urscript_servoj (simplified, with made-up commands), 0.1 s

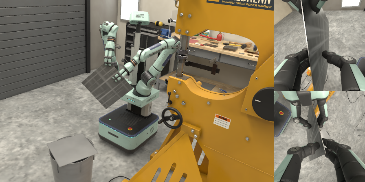R joints -50 19 2 82 -47 86 -1, 487 99 1014, 36 21 -91, 79 45 42, 0, tips 0 -9 176, 15 9 177, -15 9 177. L joints -17 -21 -4 136 -6 27 33, 465 160 902, 64 -42 -65, -71 -65 -28, 14, tips 0 20 176, 15 -17 178, -15 -17 177. Torso joints 202. Camera 1869 1319 1635, -76 -51 -42, -58 81 8
right: servoj([-0.8747, 0.3305, 0.0284, 1.4289, -0.8290, 1.5006, -0.0261])
right: rq_move(255)
right: set_thumb([0.000, -0.009, 0.176])
right: set_index([0.015, 0.009, 0.177])
right: set_middle([-0.015, 0.009, 0.177])
left: servoj([-0.2922, -0.3581, -0.0685, 2.3691, -0.1121, 0.4749, 0.5800])
left: rq_move(232)
left: set_thumb([0.000, 0.020, 0.176])
left: set_index([0.015, -0.017, 0.178])
left: set_middle([-0.015, -0.017, 0.177])
set_torso([0.202])

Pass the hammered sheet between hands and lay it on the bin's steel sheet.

right: servoj([-0.8774, 0.3306, 0.0267, 1.4224, -0.8363, 1.5036, -0.0243])
right: set_thumb([0.000, 0.015, 0.162])
right: set_index([0.015, -0.009, 0.168])
right: set_middle([-0.015, -0.008, 0.169])
left: servoj([-0.2924, -0.4018, -0.0808, 2.3471, -0.1316, 0.5519, 0.5469])
left: rq_move(195)
left: set_thumb([0.000, 0.032, 0.176])
left: set_index([0.015, -0.030, 0.178])
left: set_middle([-0.015, -0.029, 0.178])
